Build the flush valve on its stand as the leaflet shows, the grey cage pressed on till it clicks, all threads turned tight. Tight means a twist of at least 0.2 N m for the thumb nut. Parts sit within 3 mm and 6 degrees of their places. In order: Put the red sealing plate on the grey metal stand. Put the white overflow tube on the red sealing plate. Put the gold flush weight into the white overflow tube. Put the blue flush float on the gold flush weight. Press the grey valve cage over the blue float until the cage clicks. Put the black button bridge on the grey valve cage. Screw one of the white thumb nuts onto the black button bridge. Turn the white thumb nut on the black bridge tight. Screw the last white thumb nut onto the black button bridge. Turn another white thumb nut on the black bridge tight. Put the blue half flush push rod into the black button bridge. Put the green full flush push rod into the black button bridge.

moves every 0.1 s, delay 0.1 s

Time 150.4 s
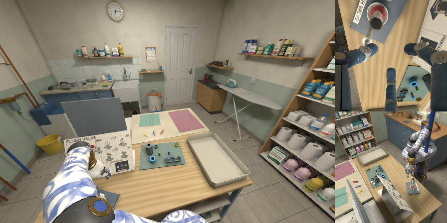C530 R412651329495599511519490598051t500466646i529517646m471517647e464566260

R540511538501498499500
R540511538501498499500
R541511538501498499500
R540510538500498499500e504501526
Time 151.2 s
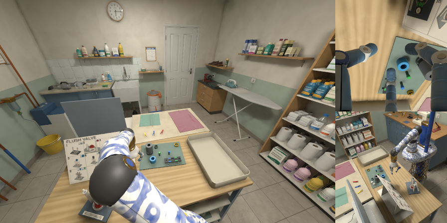C530 R447661361496599512512489599052t500466647i530517646m471517647e469564282

R540510539501498499500e508507533
R540511538501498500500e509509533
R540511538501498500500
R541510538501498499500
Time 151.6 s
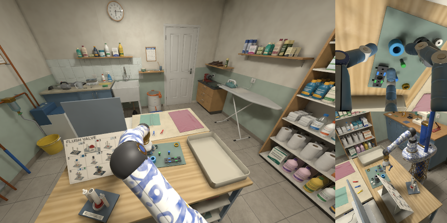C530 R464665377497599512509488599052t500466647i530517646m471517647e472568296

R541510538501498499500
R540510537501498499500
R539510537501498500500
R540510538501498500500
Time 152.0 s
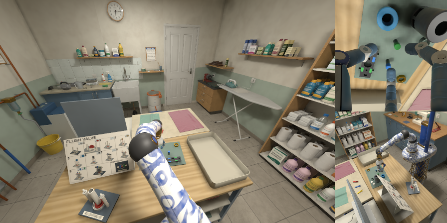C530 R482670393498599512506488599052t500466647i530517646m471517647e479574311

R541510538e521523532
R540510537501498499500
R540510538502498499500
R540511538502498500500
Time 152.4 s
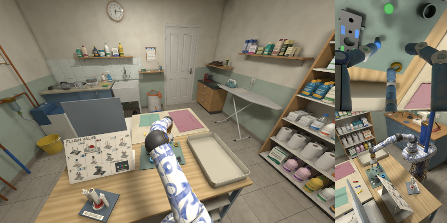C530 R499675409499599512503488599052t500466647i530517646m471517647e489584326

R539515536502498500500
R536521533501498499500
R524527523
R512530512
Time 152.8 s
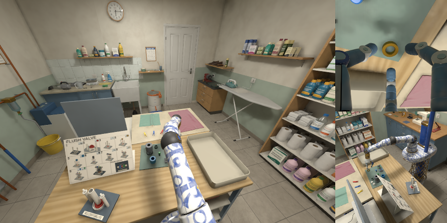C530 R516681425499599513499487599052t500466647i530517646m471517647e504598339

R503520505
R500507501
hold
hold
